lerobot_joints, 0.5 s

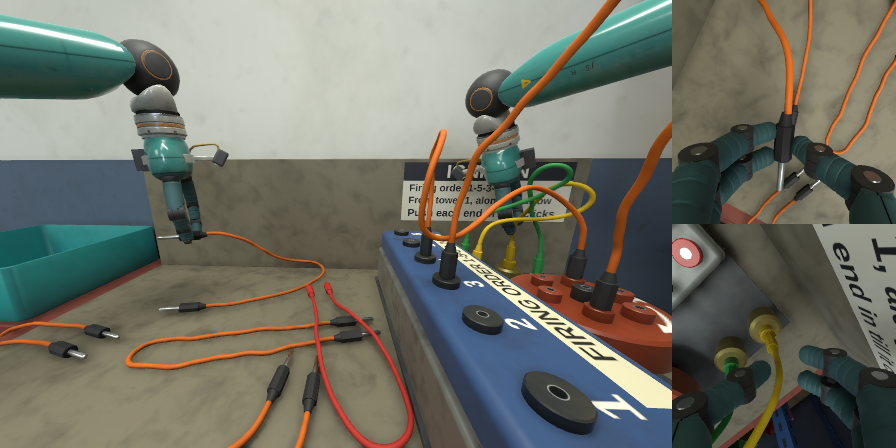R joints 98 58 -86 66 -97 91 -107, 599 -377 974, 4 -36 -93, 72 -64 27, 22, tips 0 -19 144, 12 20 147, -12 19 146. L joints 83 49 -51 73 81 -98 61, 580 214 972, 3 -6 -100, -92 -38 0, 11, tips 0 14 145, 12 -13 147, -12 -14 146. Torso joints 470. Base. Head -4 13. Camera 200 -7 1071, 97 -7 -23, -7 -100 0
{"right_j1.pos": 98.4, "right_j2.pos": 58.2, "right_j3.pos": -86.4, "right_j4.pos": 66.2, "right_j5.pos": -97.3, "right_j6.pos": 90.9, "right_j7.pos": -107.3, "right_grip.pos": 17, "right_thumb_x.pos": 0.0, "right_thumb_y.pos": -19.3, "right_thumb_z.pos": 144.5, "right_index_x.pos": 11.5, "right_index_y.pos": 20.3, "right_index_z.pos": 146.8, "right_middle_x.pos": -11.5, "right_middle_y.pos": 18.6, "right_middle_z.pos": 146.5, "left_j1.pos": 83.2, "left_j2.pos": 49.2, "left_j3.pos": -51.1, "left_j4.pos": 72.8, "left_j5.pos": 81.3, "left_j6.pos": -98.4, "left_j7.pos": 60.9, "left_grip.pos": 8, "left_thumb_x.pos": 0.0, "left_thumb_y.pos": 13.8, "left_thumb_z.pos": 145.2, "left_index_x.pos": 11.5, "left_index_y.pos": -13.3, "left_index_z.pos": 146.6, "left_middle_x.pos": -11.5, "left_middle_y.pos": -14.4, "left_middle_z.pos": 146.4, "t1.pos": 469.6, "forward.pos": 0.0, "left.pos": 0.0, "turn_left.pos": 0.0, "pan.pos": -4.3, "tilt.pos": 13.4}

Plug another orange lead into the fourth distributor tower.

{"right_j1.pos": 106.3, "right_j2.pos": 57.9, "right_j3.pos": -80.6, "right_j4.pos": 67.7, "right_j5.pos": -91.4, "right_j6.pos": 97.7, "right_j7.pos": -97.1, "right_grip.pos": 22, "right_thumb_x.pos": 0.0, "right_thumb_y.pos": -23.2, "right_thumb_z.pos": 145.0, "right_index_x.pos": 11.5, "right_index_y.pos": 22.5, "right_index_z.pos": 146.7, "right_middle_x.pos": -11.5, "right_middle_y.pos": 21.5, "right_middle_z.pos": 146.4, "left_j1.pos": 65.8, "left_j2.pos": 53.6, "left_j3.pos": -33.7, "left_j4.pos": 96.6, "left_j5.pos": 90.1, "left_j6.pos": -70.8, "left_j7.pos": 53.0, "left_grip.pos": 0, "left_thumb_x.pos": 0.0, "left_thumb_y.pos": 0.7, "left_thumb_z.pos": 139.6, "left_index_x.pos": 11.5, "left_index_y.pos": -2.7, "left_index_z.pos": 142.6, "left_middle_x.pos": -11.5, "left_middle_y.pos": -3.9, "left_middle_z.pos": 142.7, "t1.pos": 469.5, "forward.pos": 0.0, "left.pos": 0.0, "turn_left.pos": 0.0, "pan.pos": -4.3, "tilt.pos": 13.4}
